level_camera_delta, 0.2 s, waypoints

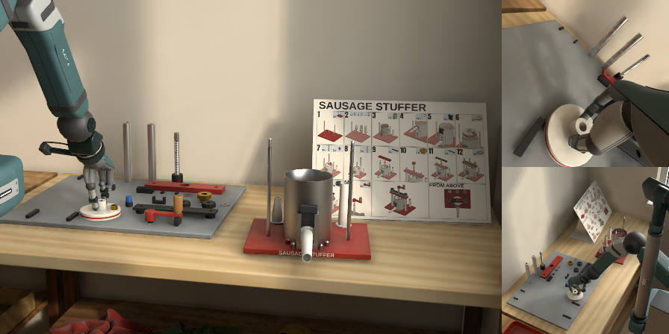R -348 496 1584, 0 100 0, 29 0 96, 14, tips 15 25 125, 16 66 126, 6 43 75. Base. Camera 1391, 0 25 97, 100 -1 0

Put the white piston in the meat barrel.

R500500500500500500497t500500500i500494500m500500500
